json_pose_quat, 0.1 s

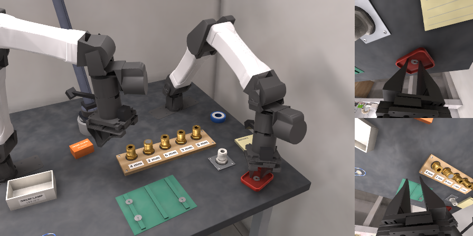R 240 -66 124, 4 2 -100, -47 88 0, 28. L 502 250 17, 19 -19 -96, 67 74 -1, 26. Camera 860 -291 607, -67 50 -55, 61 80 -1
{"right": {"position": [0.240, -0.066, 0.124], "rotation": [0.024, -0.245, 0.969, 0.005], "gripper": 0.028}, "left": {"position": [0.502, 0.250, 0.017], "rotation": [0.124, 0.357, 0.924, -0.055], "gripper": 0.026}}

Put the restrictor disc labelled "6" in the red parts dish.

{"left": {"position": [0.498, 0.250, 0.028], "rotation": [0.115, 0.357, 0.925, -0.057], "gripper": 0.032}}
